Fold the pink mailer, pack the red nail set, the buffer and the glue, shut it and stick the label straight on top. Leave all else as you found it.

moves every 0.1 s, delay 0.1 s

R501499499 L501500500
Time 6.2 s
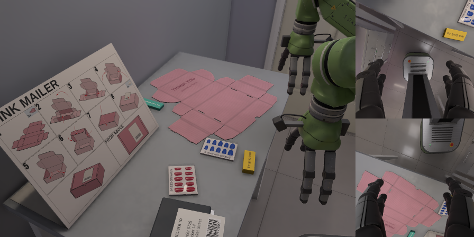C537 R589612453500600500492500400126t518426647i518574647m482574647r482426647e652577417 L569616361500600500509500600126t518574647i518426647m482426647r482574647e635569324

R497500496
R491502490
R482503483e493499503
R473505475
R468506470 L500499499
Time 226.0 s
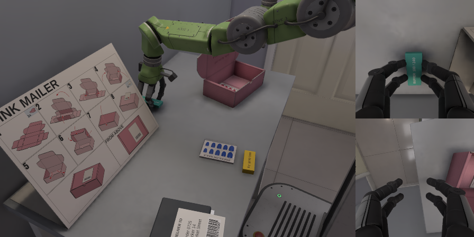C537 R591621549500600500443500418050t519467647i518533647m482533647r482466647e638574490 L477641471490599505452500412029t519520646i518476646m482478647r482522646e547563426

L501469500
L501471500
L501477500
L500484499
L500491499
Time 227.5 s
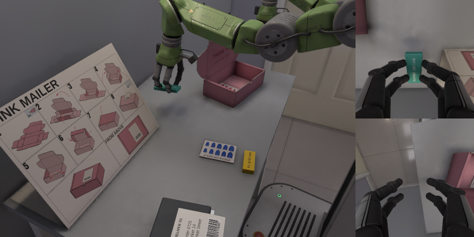C537 R591621549500600500443500418050t519467647i518533647m482533647r482466647e638574490 L498625464490599505452500412029t519520646i518476646m482481646r482518645e569567414

L546501484500501499500
L546501484
L546500486
L543500494500501499500
L540500505499502499500
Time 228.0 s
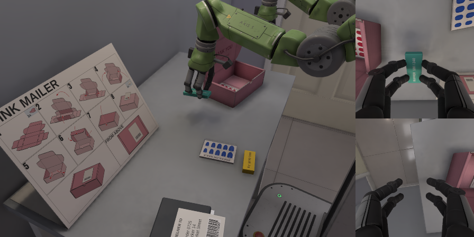C537 R591621549500600500443500418050t519467647i518533647m482533647r482466647e638574490 L522625456490599506451500413029t519520646i518476646m482481646r482518645e588567401

L534501521499503499500
L528501534500504499500
L526500540501505499500
L527500540501505499500
L527500540500504500500
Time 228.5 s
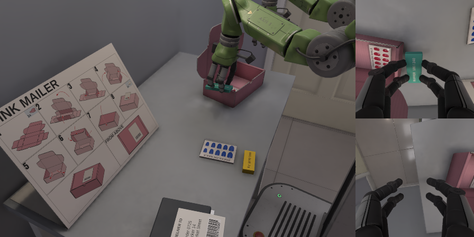C537 R591621549500600500443500418050t519467647i518533647m482533647r482466647e638574490 L539625471491599505445500417029t519520646i518476646m482481646r482518645e587567403

L527499540500504500500
L527499539501505499500
L526500539501505499500
L526500540501504500500
L525499539501504500500
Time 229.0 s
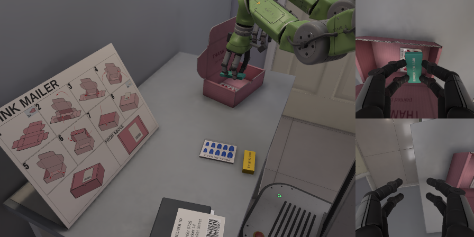C537 R591621549500600500443500418050t519467647i518533647m482533647r482466647e638574490 L554625492491599506438499421029t519520646i518476646m482481646r482518645e584565417

L520499531501504499500
L514499521
L508499509
L503499502501501500500
hold
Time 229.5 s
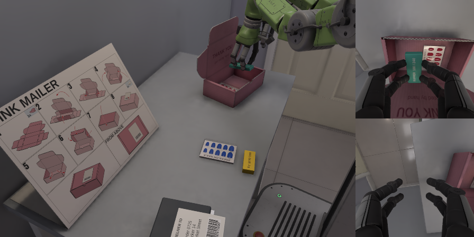C537 R591621549500600500443500418050t519467647i518533647m482533647r482466647e638574490 L562625505492599506435500424029t519520646i518476646m482481646r482518645e584564425

hold
L498506499
L497514501
L496522502
L496527502
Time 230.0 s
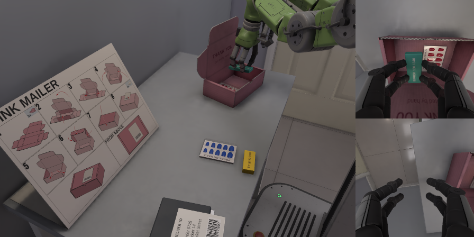C537 R591621549500600500443500418050t519467647i518533647m482533647r482466647e638574490 L561629506492599507434500424029t519520646i518476646m482481646r482518645e583566426

L497526502
L498522500
L499519499
L500517499
L501513499
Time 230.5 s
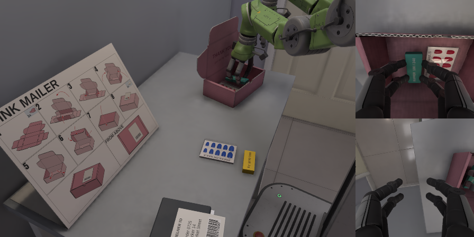C537 R591621549500600500443500418050t519467647i518533647m482533647r482466647e638574490 L560642507492599507434500424029t519520646i518476646m482481646r482518645e582569428

L501508499
L501506498i500518495m500517494r500484494
hold
hold
Lt500489496i500514496m500513496r500488496
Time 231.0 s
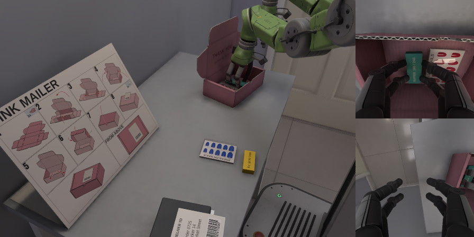C537 R591621549500600500443500418050t519467647i518533647m482533647r482466647e638574490 L560645507491599508434500424029t519521646i518476647m482481645r482519645e583569428

Lt500496499i500505499m500504499r500496499e499510502
Lt500501500i500499500m500499500r500501500
Lt500501500i500499500m500498500
Lt500502499i500498499m500497500r500502500
Lt500502500i500498500m500496501r500503501e499505502
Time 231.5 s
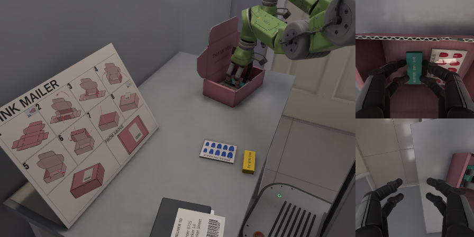C537 R591621549500600500443500418050t519467647i518533647m482533647r482466647e638574490 L560645507492599508434500425033t519523647i518474647m482481645r482519645e582571428

Lt500506500i500494500m500492501r500508501
Lt500508500i500493500m500488502r500513502
Li500496500m500491501r500515502e499505501
L500499499i500499500m500495501r500508501
Lr500502500e499505501
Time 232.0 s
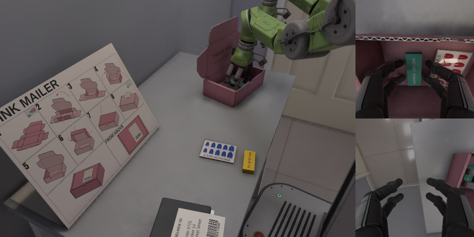C537 R591621549500600500443500418050t519467647i518533647m482533647r482466647e638574490 L560646507492599507434500425047t519531646i518468647m482469646r482531646e582571428

Lr500499500
hold
hold
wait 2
L500499499
L500494499
